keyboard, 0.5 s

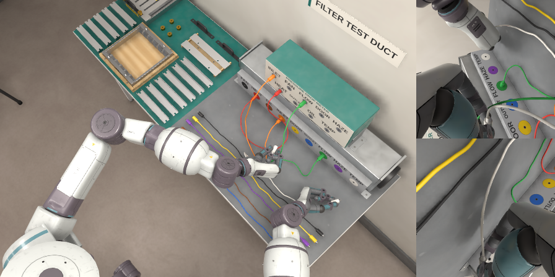R 306 1413 333, 95 31 -2, -13 46 88, 0, tips 20 43 153, 24 72 155, 9 56 78. L 95 1297 501, 37 45 82, -87 -15 47, 0, tips 20 -43 153, 24 -71 155, 9 -55 78. Base. Camera 1479, -11 91 40, 99 12 0

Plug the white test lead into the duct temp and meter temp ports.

R> d21 f2 w19 k9 q16 j1 L> d99 r22 s7 e15 j3
